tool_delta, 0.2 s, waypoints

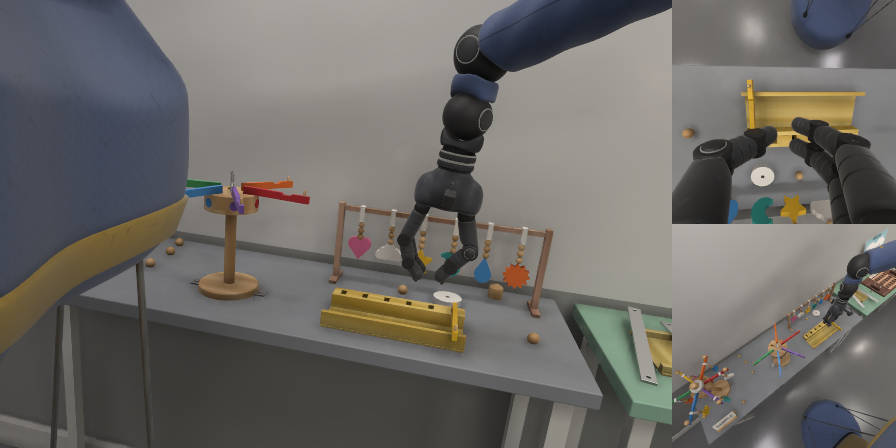R 189 283 810, -8 100 2, -96 -9 28, 16, tips 0 -20 176, 15 19 179, -15 18 178. Base. Camera 404, 2 26 97, 100 -9 0

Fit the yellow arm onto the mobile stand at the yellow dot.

R495457520501500496501t500500500i500501500m500500500 B500500500
